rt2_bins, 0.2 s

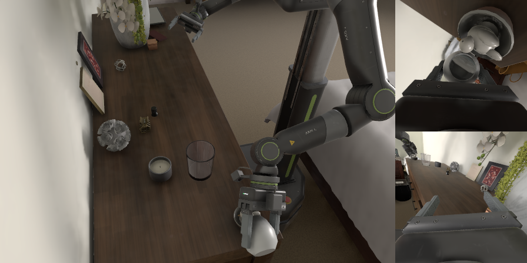R 351 -329 80, 62 78 -7, 76 -57 31, 110. L 377 645 48, 28 73 -62, -87 -8 -49, 75. Camera 600 920 725, -18 -69 -70, -97 24 1

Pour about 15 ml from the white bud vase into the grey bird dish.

0 128 128 128 128 128 128 0 128 128 128 131 127 128 103
